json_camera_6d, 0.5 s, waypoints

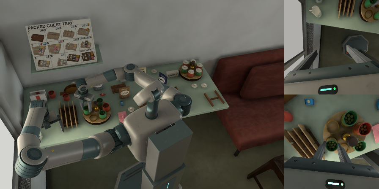R -406 107 1845, -4 66 75, 94 28 -19, 48. L -527 234 1457, -3 66 75, 84 -38 38, 128. Base. Camera 1558, 4 -66 -75
{"right": {"position": [-0.406, 0.107, 1.845], "rotation": [0.337, -0.700, 0.629, 0.941, 0.279, -0.192], "gripper": 0.048}, "left": {"position": [-0.527, 0.234, 1.457], "rotation": [-0.536, -0.646, 0.543, 0.844, -0.384, 0.375], "gripper": 0.128}, "base": [0.000, 0.000, 0.000]}

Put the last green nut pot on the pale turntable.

{"right": {"position": [-0.406, 0.117, 1.856], "rotation": [0.337, -0.701, 0.629, 0.941, 0.279, -0.192], "gripper": 0.040}, "left": {"position": [-0.527, 0.234, 1.457], "rotation": [-0.536, -0.647, 0.542, 0.843, -0.384, 0.376], "gripper": 0.128}, "base": [0.000, 0.000, 0.000]}
